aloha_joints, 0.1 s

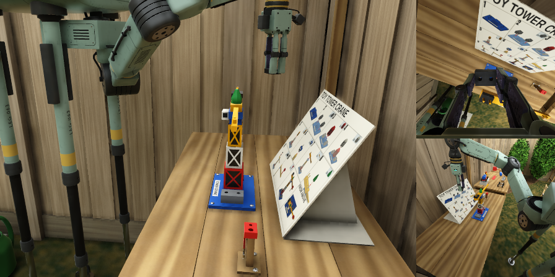R joints 48 119 -72 88 -61 107 14, 709 22 1080, 1 0 -100, 56 -83 0, 41. Torso joints 605. Base. Camera 813 -946 1173, -28 91 -31, 96 29 1
[0.844, 2.070, -1.260, 1.527, -1.067, 1.860, 0.246, 0.34, 0.605, 0.000, 0.000, 0.000]

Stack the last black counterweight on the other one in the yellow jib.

[0.990, 2.079, -1.199, 1.652, -1.007, 1.851, 0.422, 0.30, 0.604, 0.000, 0.000, 0.000]
